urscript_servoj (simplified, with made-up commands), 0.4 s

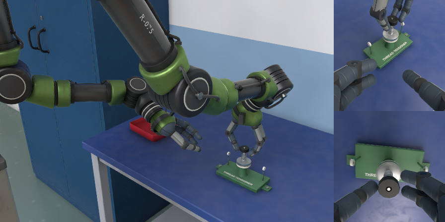R joints 0 25 57 38 -95 71, 591 -154 108, 1 -1 -100, 30 -95 1, 30, tips 0 -24 145, 12 23 146, -12 23 146. L joints -20 -6 87 63 -66 29, 480 -58 130, 60 -51 -62, -65 -76 0, 34, tips 0 26 145, 12 -25 147, -12 -25 147. Torso joints 816. Base. Camera -198 -751 708, 57 69 -44, 76 -65 -3
right: servoj([-0.0019, 0.4385, 1.0036, 0.6554, -1.6570, 1.2457])
right: rq_move(195)
right: set_thumb([0.000, -0.024, 0.145])
right: set_index([0.012, 0.023, 0.146])
right: set_middle([-0.012, 0.023, 0.146])
left: servoj([-0.3407, -0.1072, 1.5152, 1.1027, -1.1563, 0.4977])
left: rq_move(186)
left: set_thumb([0.000, 0.026, 0.145])
left: set_index([0.012, -0.025, 0.147])
left: set_middle([-0.012, -0.025, 0.147])
set_torso([0.816])
set_base([0.000, 0.000, 0.0000])

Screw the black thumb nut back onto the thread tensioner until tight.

right: servoj([-0.0329, 0.5613, 0.8045, 0.4952, -1.8660, 0.8004])
right: rq_move(211)
right: set_thumb([0.000, -0.020, 0.145])
right: set_index([0.012, 0.019, 0.146])
right: set_middle([-0.012, 0.019, 0.147])
left: servoj([-0.3417, -0.1087, 1.5175, 1.1024, -1.1557, 0.4982])
set_base([0.000, 0.000, -0.0002])
